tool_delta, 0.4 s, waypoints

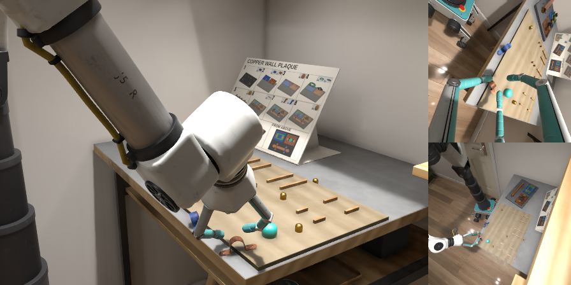R 29 347 643, 8 75 66, 75 -48 46, 39, tips 0 -26 199, 23 13 200, -22 13 199. Base. Camera 406, 0 29 96, 100 1 0

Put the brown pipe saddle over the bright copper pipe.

R485493524500500500500t500500500i500500500m501500500 B500500500
